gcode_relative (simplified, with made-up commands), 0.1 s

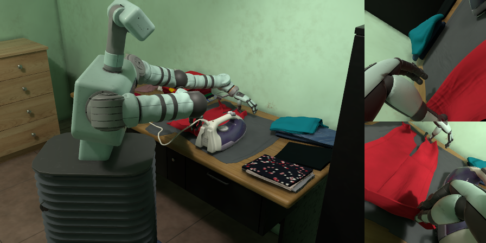R 352 285 53, -16 14 -98, 86 50 -7, 0, tips 12 36 105, 19 44 106, 4 40 105. L 637 532 25, 34 -4 -94, -77 57 -30, 67, tips 15 2 102, 18 -78 105, 3 -78 105. Camera 331 -1213 788, -2 91 -42, 100 2 -1

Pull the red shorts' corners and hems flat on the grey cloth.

T2 G91 G1 X-1.9 Y1.5 Z0.0 A0.0 B0.0 C0.0 S75.2
